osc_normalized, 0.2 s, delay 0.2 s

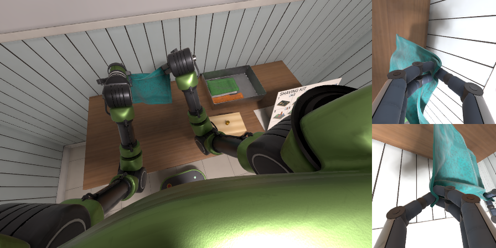R 617 -91 393, 60 39 -70, -51 86 3, 0, tips 0 -5 141, 12 7 144, -12 7 145. L 622 106 390, 69 -1 -73, 73 0 69, 0, tips 0 10 143, 12 -8 144, -12 -7 144. Base. Camera 92 -19 859, 41 -13 -90, -31 -95 0

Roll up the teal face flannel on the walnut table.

[0.126, -0.014, -0.034, -0.053, 0.004, 0.183, 1.00, 0.000, 0.000, 0.000, 0.000, 0.000, 0.000, 0.000, 0.000, 0.000, 0.129, -0.004, -0.064, -0.006, 0.107, 0.008, 1.00, 0.000, 0.000, 0.000, 0.000, 0.000, 0.000, 0.000, 0.000, 0.000, 0.000, 0.000, 0.000]
